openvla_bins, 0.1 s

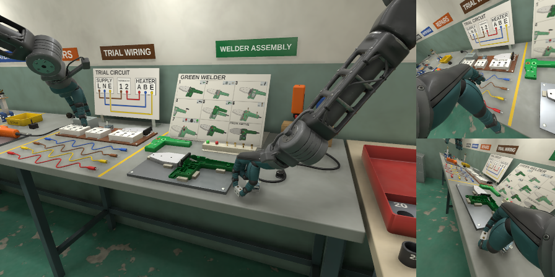R 84 130 663, -27 88 39, -44 -48 76, 9, tips 15 29 124, 15 64 125, 6 44 69, -10 41 61. L -383 -65 779, 18 89 42, 37 33 -87, 96, tips 15 12 123, 21 -106 124, 4 -106 125, -13 -107 122. Base. Camera 399, -4 -93 -36

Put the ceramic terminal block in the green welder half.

121 117 133 127 118 124 0 128 128 128 128 128 128 128 128 127 128 128 128 128 128 128 128 128 128 255 128 128 128 128 128 128 128 128 128 128 128 128 128 128 128
